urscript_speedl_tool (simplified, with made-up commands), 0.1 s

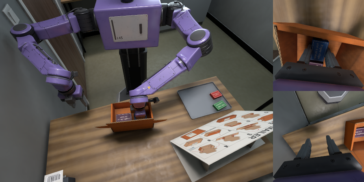R -321 603 351, 0 100 0, 99 0 12, 50. L -18 721 330, 0 100 0, 11 1 -99, 44. Base. Camera 1579, -4 82 57, 100 5 0

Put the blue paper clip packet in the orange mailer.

right: speedl(in_tool([0.000, 0.000, 0.000, 0.00, 0.00, 0.00]), a=5)
right: rq_move(119)
left: speedl(in_tool([0.000, 0.000, -0.028, 0.00, 0.00, 0.04]), a=5)
left: rq_move(99)
set_base([0.000, 0.000, 0.00])
